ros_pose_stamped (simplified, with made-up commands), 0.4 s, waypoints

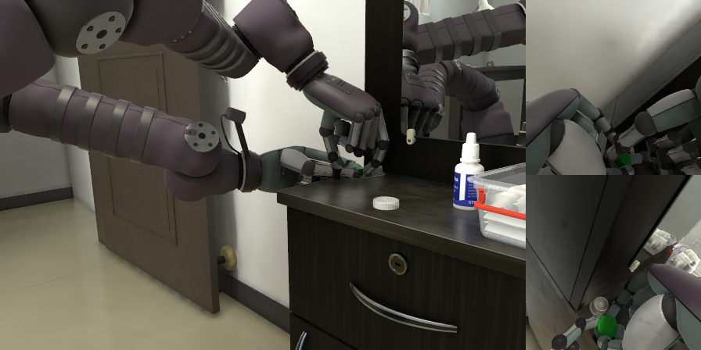R 770 -396 638, 20 3 -98, 13 -99 -1, 10, tips 12 25 139, 15 62 139, 7 37 65, -9 36 58, -23 36 52. L 776 -392 632, 22 -97 -12, -97 -23 0, 13, tips 16 -18 140, 16 -55 138, 7 -37 66, -9 -36 57, -23 -36 52. Camera 92 -680 789, 81 54 -21, 55 -84 -4
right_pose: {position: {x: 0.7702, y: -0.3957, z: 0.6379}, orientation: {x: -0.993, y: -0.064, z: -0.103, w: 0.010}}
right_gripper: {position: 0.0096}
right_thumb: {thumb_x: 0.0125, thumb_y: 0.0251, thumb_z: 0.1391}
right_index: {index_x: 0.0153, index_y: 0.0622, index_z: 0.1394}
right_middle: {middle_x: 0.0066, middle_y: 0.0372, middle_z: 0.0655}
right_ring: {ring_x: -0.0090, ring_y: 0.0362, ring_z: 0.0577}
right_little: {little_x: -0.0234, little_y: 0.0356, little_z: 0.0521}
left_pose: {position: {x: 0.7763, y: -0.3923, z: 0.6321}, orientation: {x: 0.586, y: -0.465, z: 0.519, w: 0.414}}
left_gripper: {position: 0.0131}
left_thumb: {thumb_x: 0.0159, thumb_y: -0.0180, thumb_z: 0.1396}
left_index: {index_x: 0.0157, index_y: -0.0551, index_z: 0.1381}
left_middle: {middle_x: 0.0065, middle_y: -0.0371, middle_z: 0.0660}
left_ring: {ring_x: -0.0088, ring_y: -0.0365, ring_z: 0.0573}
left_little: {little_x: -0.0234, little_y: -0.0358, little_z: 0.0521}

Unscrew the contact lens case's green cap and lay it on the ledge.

right_pose: {position: {x: 0.7701, y: -0.3962, z: 0.6375}, orientation: {x: -0.992, y: -0.066, z: -0.103, w: 0.010}}
right_gripper: {position: 0.0000}
right_thumb: {thumb_x: 0.0175, thumb_y: 0.0671, thumb_z: 0.1211}
right_index: {index_x: 0.0210, index_y: 0.0192, index_z: 0.1155}
right_middle: {middle_x: 0.0066, middle_y: 0.0374, middle_z: 0.0659}
right_ring: {ring_x: -0.0090, ring_y: 0.0362, ring_z: 0.0576}
right_little: {little_x: -0.0234, little_y: 0.0356, little_z: 0.0520}
left_pose: {position: {x: 0.7777, y: -0.3909, z: 0.6323}, orientation: {x: 0.585, y: -0.466, z: 0.519, w: 0.414}}
left_gripper: {position: 0.0000}
left_thumb: {thumb_x: 0.0189, thumb_y: -0.0659, thumb_z: 0.1216}
left_index: {index_x: 0.0215, index_y: -0.0182, index_z: 0.1157}
left_ring: {ring_x: -0.0088, ring_y: -0.0365, ring_z: 0.0572}
left_little: {little_x: -0.0234, little_y: -0.0358, little_z: 0.0520}
